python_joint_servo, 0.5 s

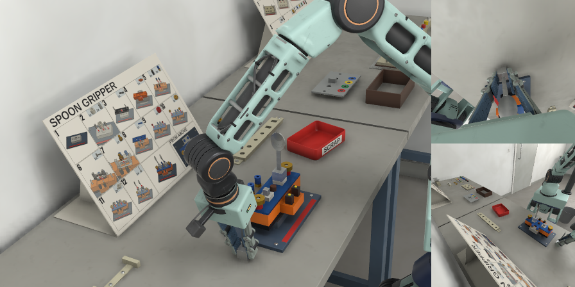R joints -29 41 9 95 -22 62 150, 446 212 27, -7 -34 -94, 98 -18 0, 23. Torso joints 292. Base. Camera 122 1139 814, 32 -82 -48, -94 -32 -8
arm.servo_j([-0.498, 0.721, 0.160, 1.651, -0.389, 1.076, 2.627])
arm.gripper.move(0.023)
torso.move(0.292)
base.move(0.000, 0.000, 0.000)

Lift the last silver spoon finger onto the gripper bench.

arm.gripper.move(0.041)
